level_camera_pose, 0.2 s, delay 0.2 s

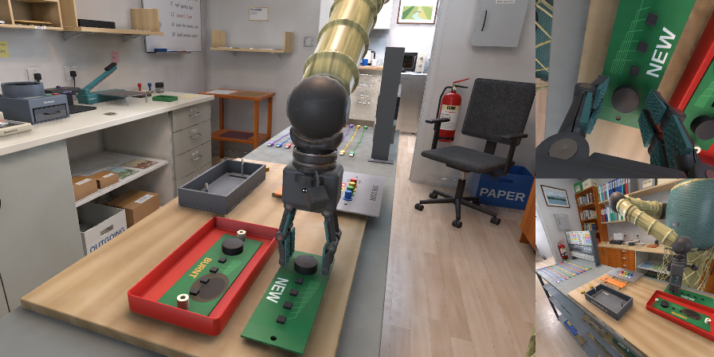R 73 312 512, 0 100 0, -94 0 33, 53. Camera 367, 1 34 94, 100 -3 0
R518578378500600500406500533053

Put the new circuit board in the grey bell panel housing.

R518580378500600500406500533053
